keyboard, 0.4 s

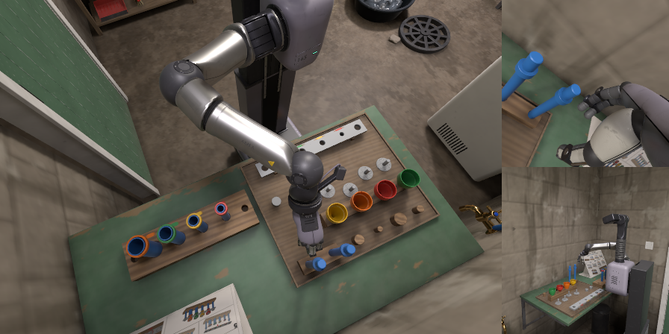R 112 624 73, 0 100 1, 18 1 -98, 46, tips 13 10 105, 20 69 105, 6 68 105, -8 34 55. Base. Camera 869, -3 93 36, 100 3 0

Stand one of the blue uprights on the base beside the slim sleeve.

> d67 r3 s22 q6 j1
